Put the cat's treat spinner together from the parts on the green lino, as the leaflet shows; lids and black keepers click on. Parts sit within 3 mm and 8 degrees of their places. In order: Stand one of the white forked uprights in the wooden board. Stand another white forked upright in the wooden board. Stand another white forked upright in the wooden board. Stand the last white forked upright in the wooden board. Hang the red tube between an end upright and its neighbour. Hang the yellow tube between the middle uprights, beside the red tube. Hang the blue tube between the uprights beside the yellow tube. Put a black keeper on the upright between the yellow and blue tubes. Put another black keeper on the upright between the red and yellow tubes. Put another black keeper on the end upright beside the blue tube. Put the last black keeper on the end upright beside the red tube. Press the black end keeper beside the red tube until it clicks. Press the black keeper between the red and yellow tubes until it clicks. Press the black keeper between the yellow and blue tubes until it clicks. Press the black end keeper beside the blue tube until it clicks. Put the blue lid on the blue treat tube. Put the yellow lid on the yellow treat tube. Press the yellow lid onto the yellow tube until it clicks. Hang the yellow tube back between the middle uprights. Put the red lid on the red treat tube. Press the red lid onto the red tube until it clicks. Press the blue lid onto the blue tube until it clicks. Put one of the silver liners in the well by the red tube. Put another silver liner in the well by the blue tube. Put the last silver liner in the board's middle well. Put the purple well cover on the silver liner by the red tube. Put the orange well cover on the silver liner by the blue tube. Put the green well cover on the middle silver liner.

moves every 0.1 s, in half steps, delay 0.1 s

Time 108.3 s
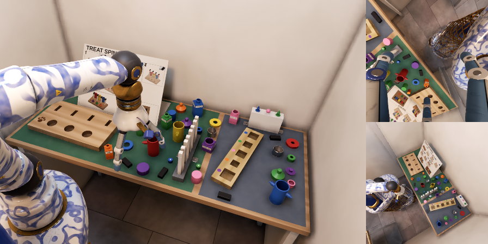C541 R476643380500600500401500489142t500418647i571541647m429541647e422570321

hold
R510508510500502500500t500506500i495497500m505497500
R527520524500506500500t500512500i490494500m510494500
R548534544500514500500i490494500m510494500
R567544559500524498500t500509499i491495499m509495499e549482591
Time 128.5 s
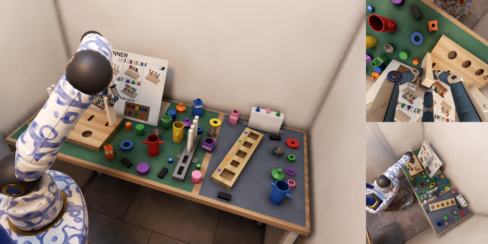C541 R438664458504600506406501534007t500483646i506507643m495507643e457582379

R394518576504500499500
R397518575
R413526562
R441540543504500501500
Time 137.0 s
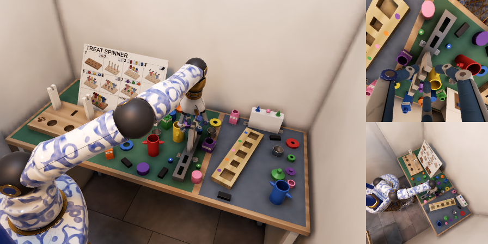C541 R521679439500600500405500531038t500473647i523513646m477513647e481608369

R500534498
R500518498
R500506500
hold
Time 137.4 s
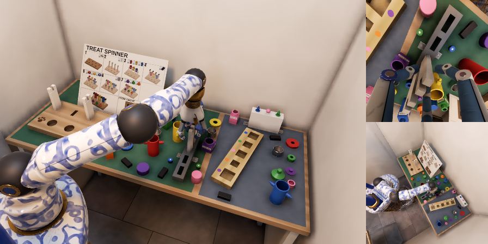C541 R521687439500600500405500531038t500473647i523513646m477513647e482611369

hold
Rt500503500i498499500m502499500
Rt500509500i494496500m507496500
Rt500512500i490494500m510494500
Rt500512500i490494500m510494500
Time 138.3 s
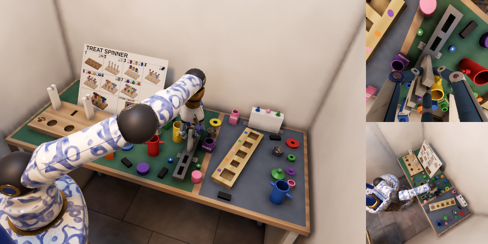C541 R521687439500600500405500531019t500481647i514509648m485509647e482611369

Rt500528485i474484480m529482480
Rt500530483i474482478m528481478
Rt500529482i480481482m520481482
Rt500527484i481481483m519480483
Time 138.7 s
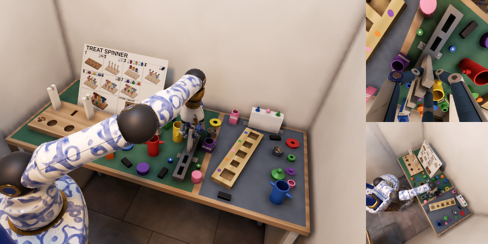C541 R521687439500600500405500531008t500485646i506508643m494508643e482611369

Ri482480483m518480483
Rm518479483
hold
R498496500t500528483i483480483m517479483
R498482500
R498464500
R496436501i484479483m516478483
R489412504
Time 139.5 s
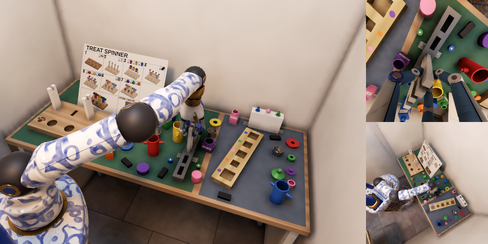C541 R520682439500600500405500531008t500484647i506508643m494508644e481608369

R469398509t500529482i485479484m515478484
R447398520502500500500
R420418528502502500500
R400446534502502500500i486478485m514477485e462448501
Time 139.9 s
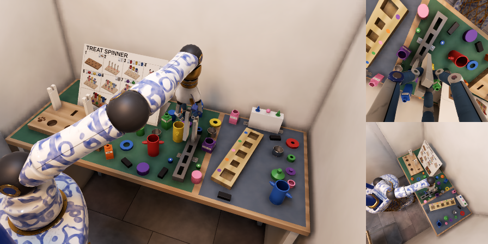C541 R515664441500600500405500532008t500484647i506508643m494508644e477600369

R389472538502502500500e464454502
R381490541504500499500e468462506
R379498542504500501500t500530481i487478486m512477485e471468511
R381502541504502501500
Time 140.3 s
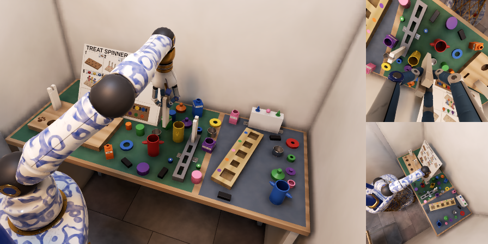C541 R493657449502600502405501533008t500484647i506508644m494508644e469591370

R381506541
R381508541504502499500i488478486m511476486
R381510541
R381514541504502501500t500530480i489477486m510476486
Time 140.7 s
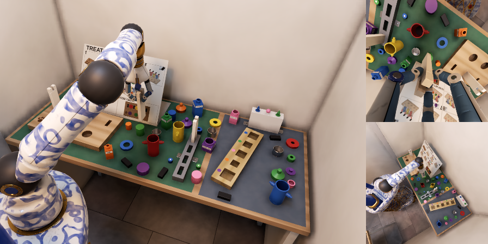C541 R468658458503600505406501534008t500484647i506507644m494507644e463585374

R383524541504502501500t500528483i477483480m523483479
R387532538
R393540537504500499500
R402550533
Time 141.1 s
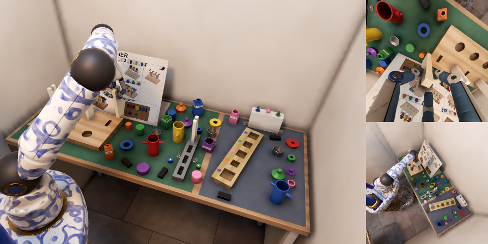C541 R441663467504600507406501535008t500484647i506508644m495508644e455584387

R433556524
R466558512
R490538504
R498516500
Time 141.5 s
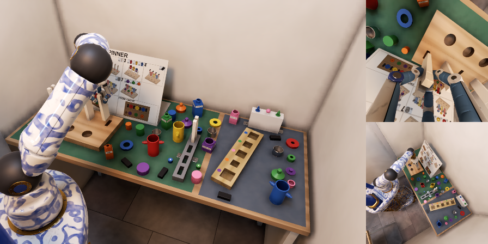C541 R429675472504600508406501535008t500484647i506508644m495508644e454587395

hold
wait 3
Ri478482479m522481479
hold
R500500500
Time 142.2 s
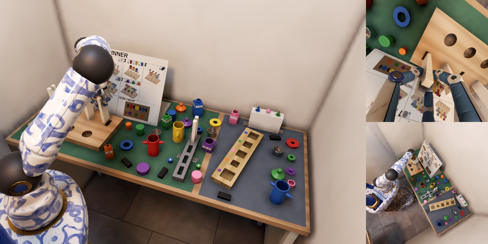C541 R429676472504600508406501535008t500484647i506508643m495508644e454587395

hold
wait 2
R505506503501502496500
R507512507503502493500
R505514505
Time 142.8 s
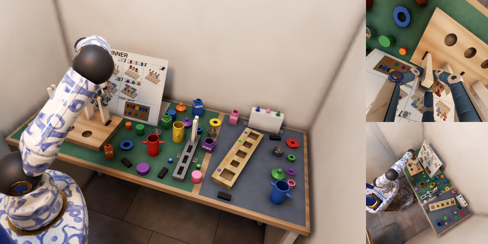C541 R430677472506599509407502535008t500484647i506508643m495508644e454587396

R502514502i479481480m521481479
R500512500500500498500
R500510500
R500508498
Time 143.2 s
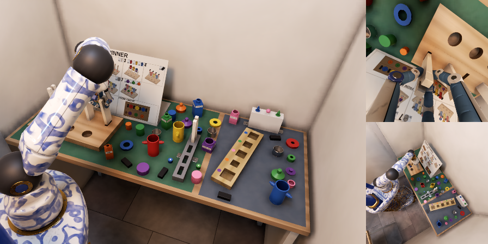C541 R430680473508599509407504535007t500484647i506508643m495508644e454588397

R499506496
R500504500496500503500
R501502504492500503500
R503506508490500504500
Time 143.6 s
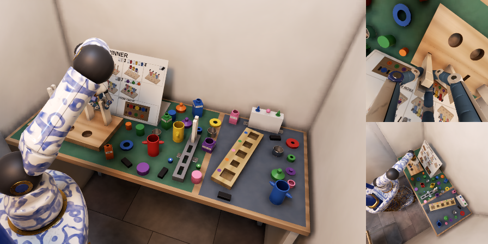C541 R430681473507599508407504535007t500484647i506508643m495508644e454588397

R504510510492500503500
R501518508494500503500
R501522506494500501500
R500516502
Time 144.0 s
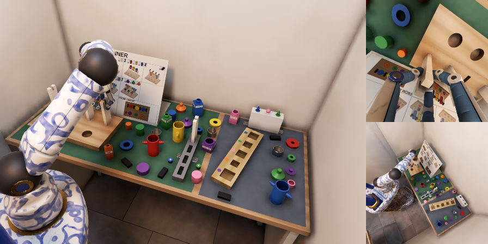C541 R431683474504600503407503535007t500484647i506508643m495508644e455592401

hold
hold
hold
Rt500522488i483486486m517486486
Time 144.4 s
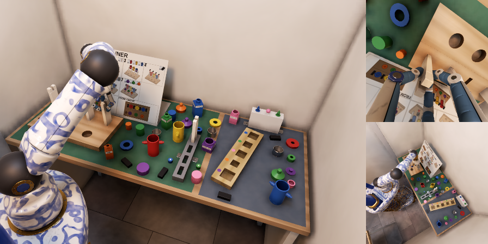C541 R431685474505600501407504535008t500484647i506508644m494508644e455594403

R500502500t500508497i494494496m506494496
Rt500499500i501500500m499500500
Rt500499500i501501500m499500500
Rt500498500i501501500m499501500
Ri502501500m498501500
R500500500t500495499i506502500m493503500
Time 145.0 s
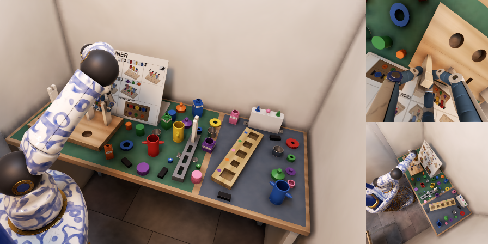C541 R431685474505600501407504535013t500481647i507510644m493509644e455594403

Rt500494499i509502501m490502501
Rt500495499i510502502m490502502
Rt500499500m493501502
Ri505500502
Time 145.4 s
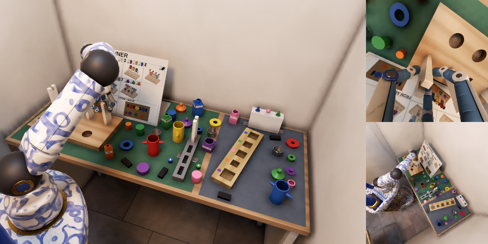C541 R431685474505600501407504535028t500476646i517511645m483512646e455594403

Rm498500501
hold
hold
R500486500t500496500i504502500m496502500
R500470500m496502500e490484490
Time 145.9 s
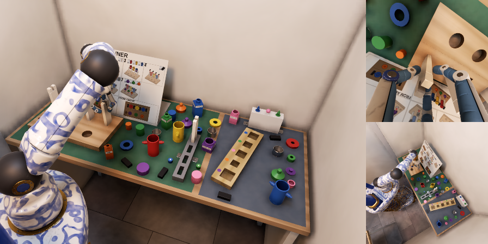C541 R431685474505600501407504535031t500476647i520511647m480512646e455594402

R500446500t500497500
R508430499
R545434490
R584452481
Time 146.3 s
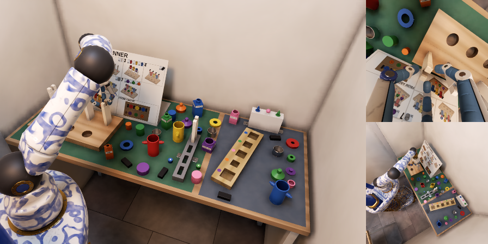C541 R432674474505600501407504535038t500473647i523513647m477514647e453590400

R614474476500500502500
R623492474500498502500
R627500473
R627500473498498500500
